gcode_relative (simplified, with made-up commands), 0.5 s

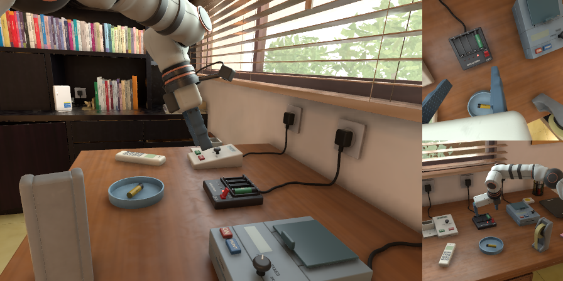R 472 -472 139, -9 -40 -91, -94 -27 21, 96. Camera -19 -530 283, 96 9 -27, 10 -99 4

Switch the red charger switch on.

M2
